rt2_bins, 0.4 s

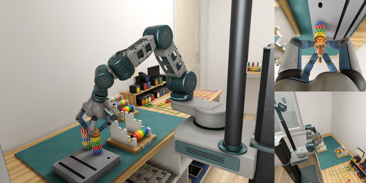R 464 342 946, 47 0 -88, 62 71 33, 42, tips 0 -37 157, 36 0 157, 0 24 154, -22 0 153. Base. Camera -181 799 1294, 61 -75 -26, -78 -62 -7

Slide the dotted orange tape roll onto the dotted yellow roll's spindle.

0 128 129 127 128 128 128 212 128 128 128 128 128 128 128 128 128 128 128 128 128 128 128
